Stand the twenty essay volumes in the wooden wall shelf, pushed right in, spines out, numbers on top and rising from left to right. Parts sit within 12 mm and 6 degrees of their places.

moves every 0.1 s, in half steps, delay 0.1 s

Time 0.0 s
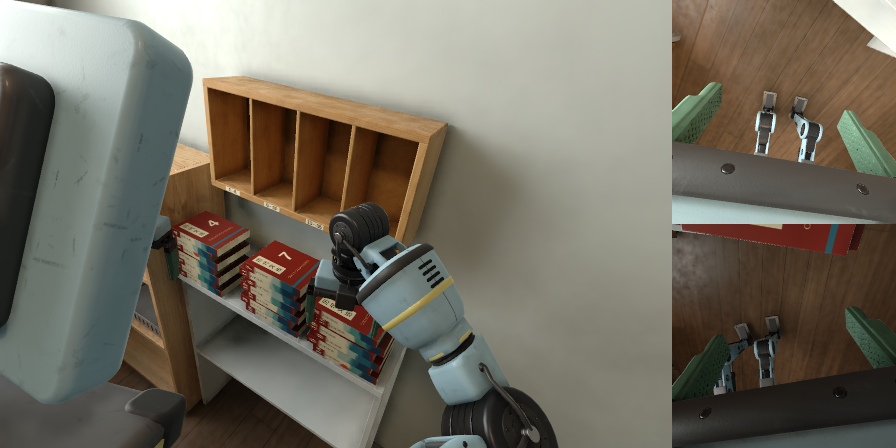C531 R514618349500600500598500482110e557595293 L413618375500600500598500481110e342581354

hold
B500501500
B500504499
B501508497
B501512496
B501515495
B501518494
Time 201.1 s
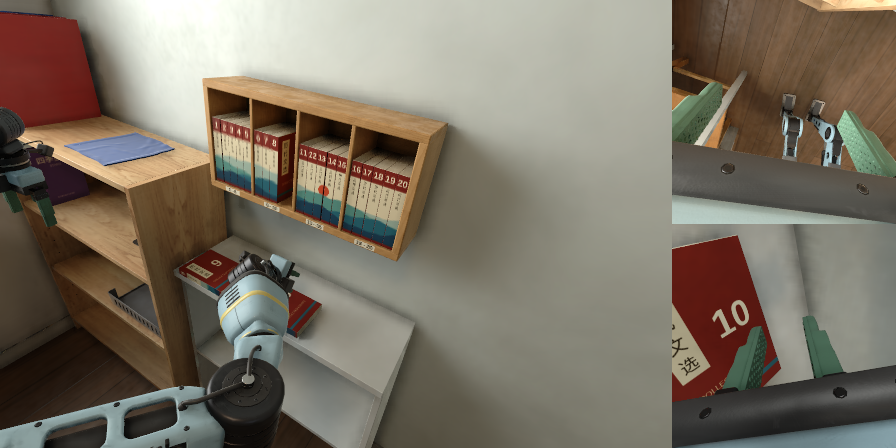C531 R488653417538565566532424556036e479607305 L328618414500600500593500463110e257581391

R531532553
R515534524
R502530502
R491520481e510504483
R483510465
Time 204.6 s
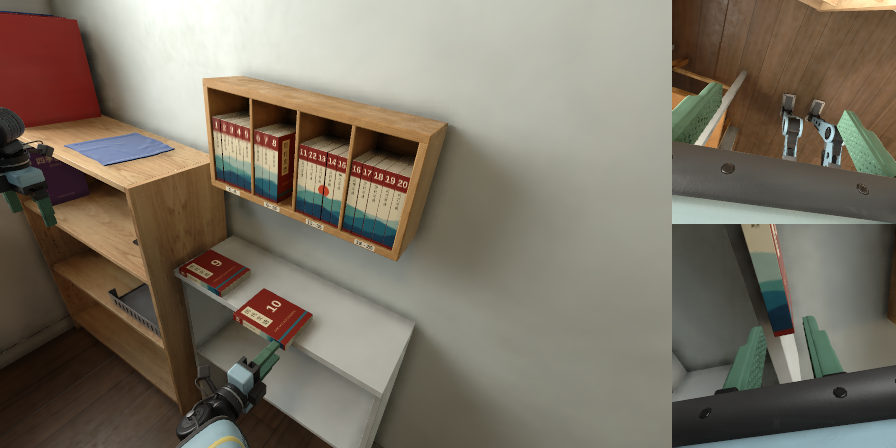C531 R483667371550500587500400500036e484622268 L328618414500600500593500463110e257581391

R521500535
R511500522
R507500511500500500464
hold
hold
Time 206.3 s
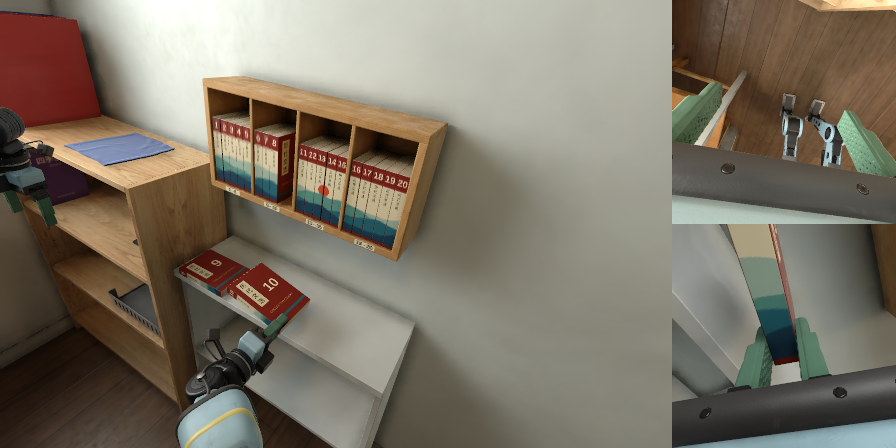C531 R484648379551501586525404486022e486617268 L328617414500600500593500463110e257581390

R459388520538500562500e505484511
R456388524540498562500e501492520
R454386526540498562500e500492532
R456392528540498562500e498494544
R457392532540498560500e494496556
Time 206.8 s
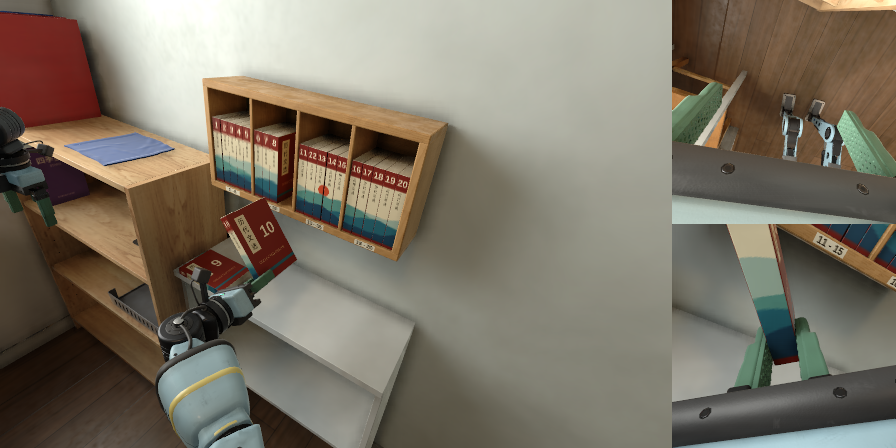C531 R472618385550501586572444459022e487613272 L328618414500600500593500463110e257581390

R460398539536498558500
R466404542533498553500
R477426535527498540500
R485452524518500527500
R492476511510500512500
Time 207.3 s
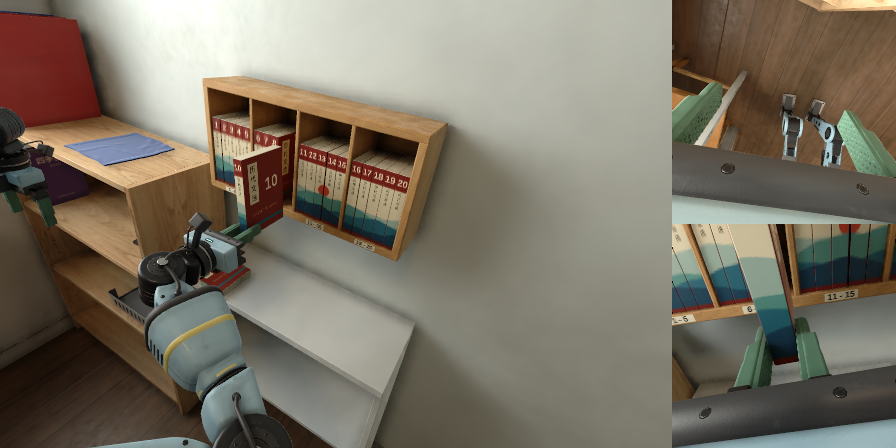C531 R464595395550501587587496450022e484612288 L328618414500600500593500463110e257581391

hold
R500498500
hold
R502498502
R511498520502502500500
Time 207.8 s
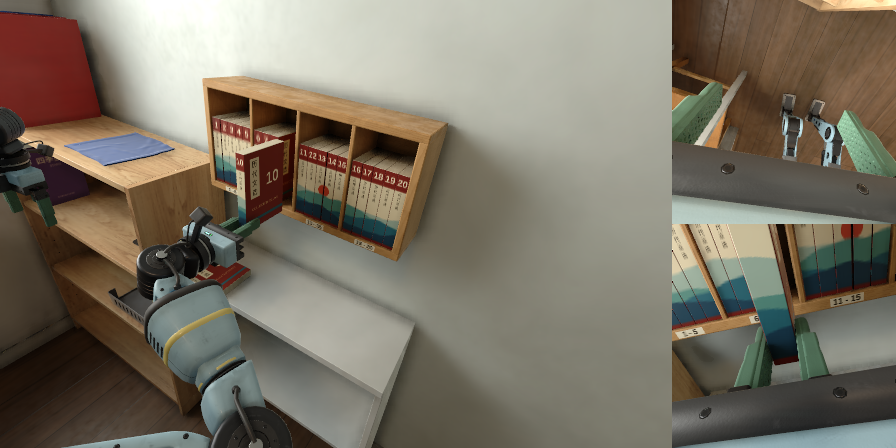C531 R463593396550500587587500450022e484613291 L328618414500600500593500463110e257581391

R525496540e495496520
R534498559e492494527
R541498568
R543500569
R544500563
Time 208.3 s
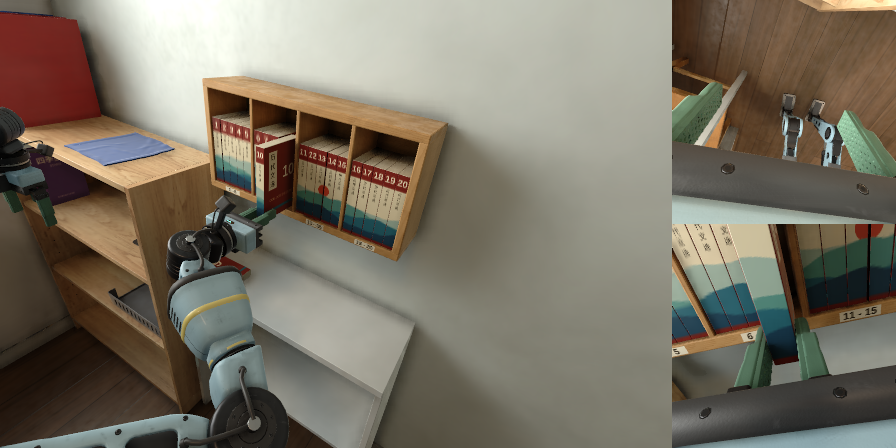C531 R472593410550500586586500450022e482612297 L328618414500600500593500463110e257581390

R536498543
R527498524
R517502508
R510508501500500500514
Re503496496
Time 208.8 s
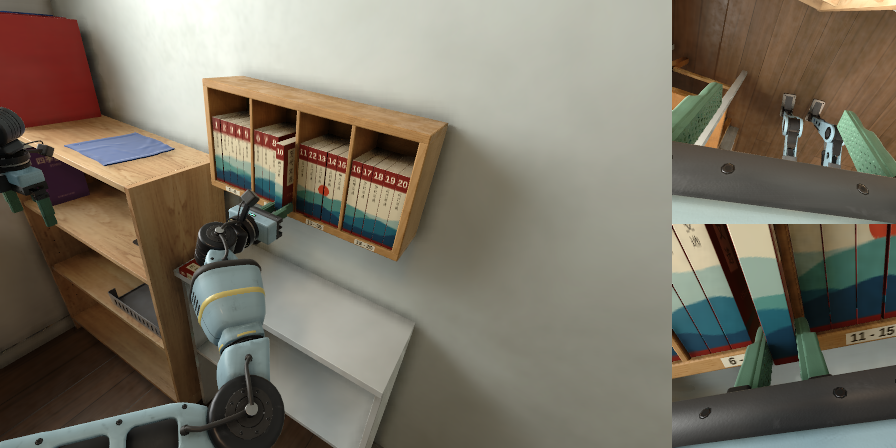C531 R479594418550500587587500450024e480613301 L328618414500600500593500463110e257581390

hold
hold
R498502498
R485498478
R471494460
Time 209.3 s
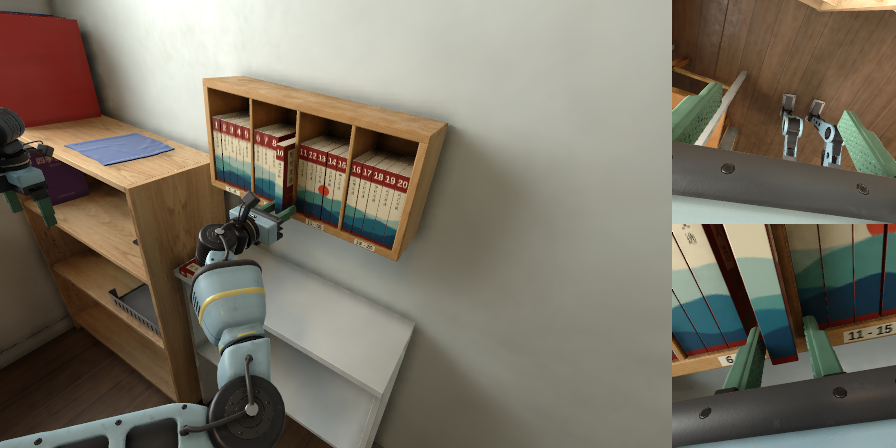C531 R479595417550500586586500450036e480612301 L328618414500600500593500463110e257581390

R463488464
R460484480
R468484500
R480486513e493490523
R500492530e493490523
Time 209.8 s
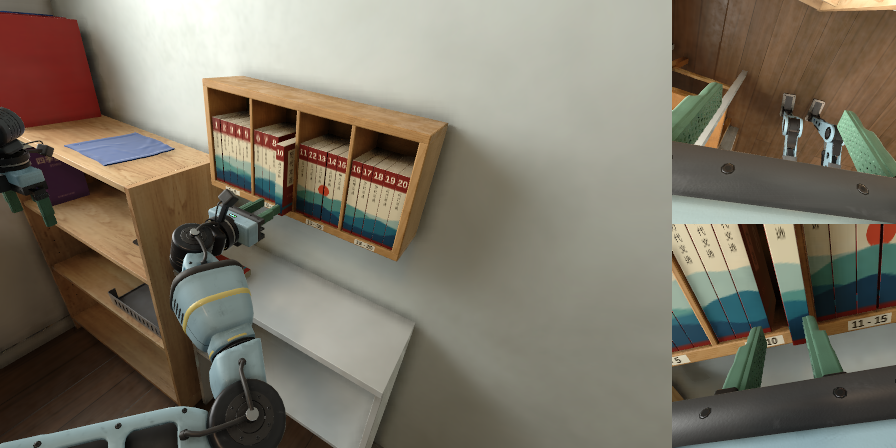C531 R470591412550500586586500450036e480613300 L328618414500600500593500463110e257581390

R518498541
R524500544
R524500542
R518500531
R511500520
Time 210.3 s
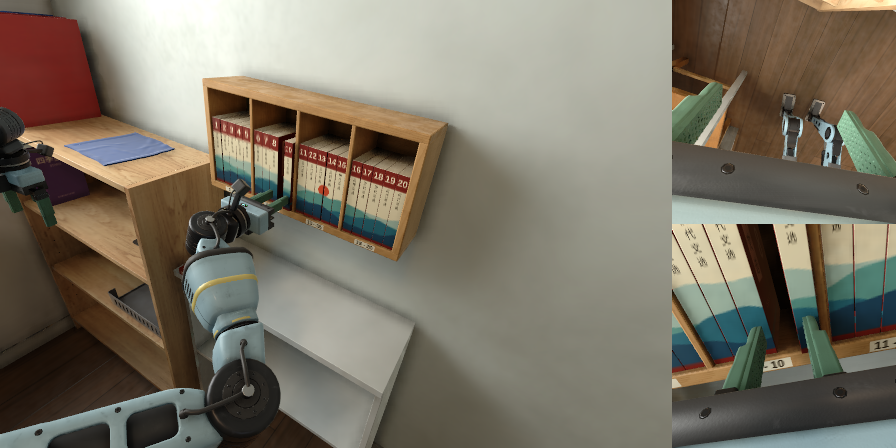C531 R475591422551500586586500449036e478611306 L328618414500600500593500463110e257581391

R505500509
hold
hold
R495500489
R483502477498500498500
R453508477486494488500e507488493
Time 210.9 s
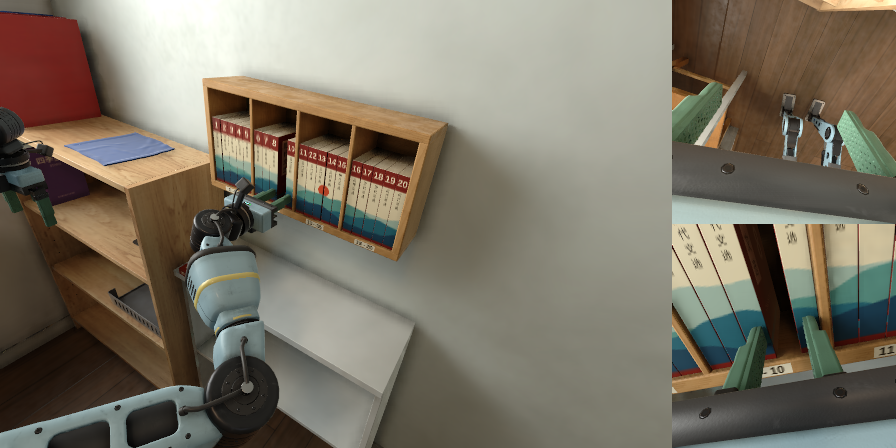C531 R475591423550500586586500450036e477611307 L328618414500600500593500463110e257581390

R425518485471488476500e504476503
R409540497458482466500e498472514
R407566503449476459500
R408582505444474454500
R414588506444474454500
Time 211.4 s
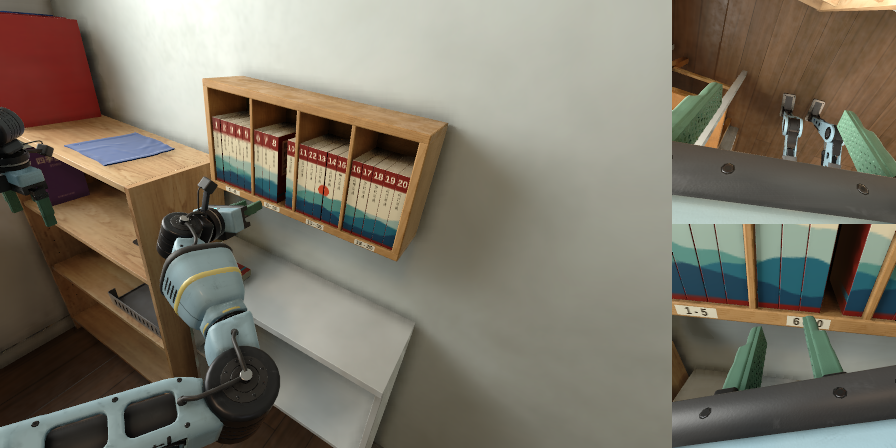C531 R456599420540515590588466466036e477607308 L328618414500600500593500463110e257581390

R416594508446474456500
R420598509446476456500e466482552
R424600512444476454500e457480561
R429600514444476454500e446486565
R435600519446476456500e438490566
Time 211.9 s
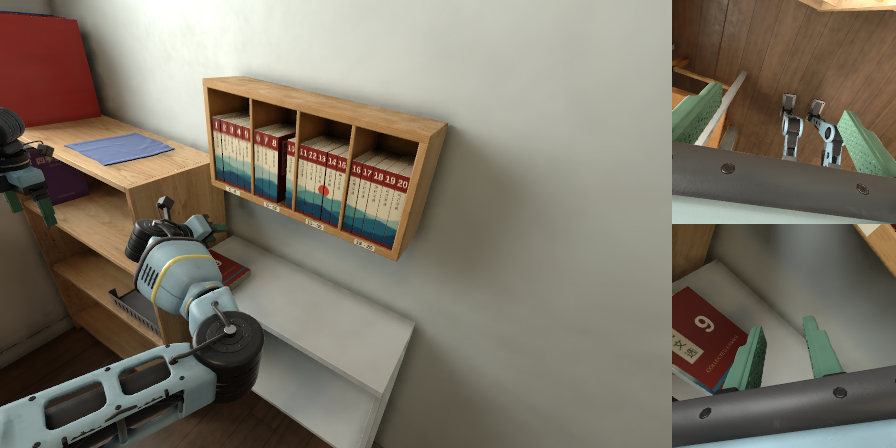C531 R434625422533545583566426514036e470603321 L328618413500600500593500463110e257581391

R441594520449476459500
R457572516460482468500
R472546512474488480500
R487522506487494490500
hold
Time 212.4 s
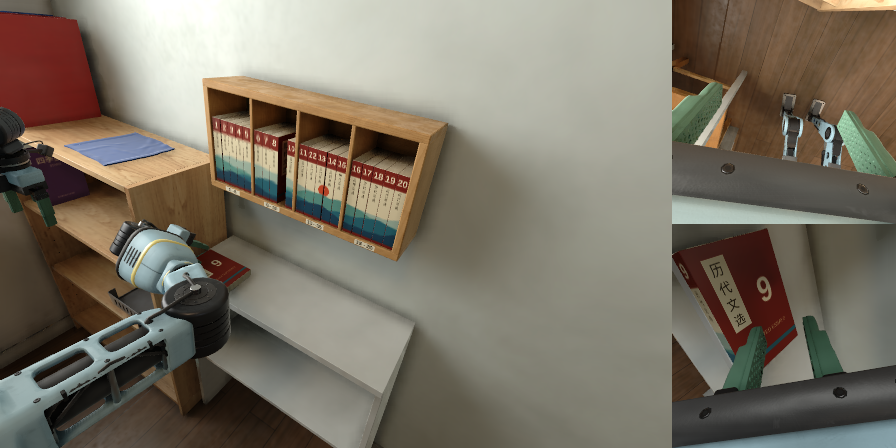C531 R420646426537564567534423554036e454602335 L328618414500600500593500463110e257581391

hold
hold
R513510522
R526520548
R540528574
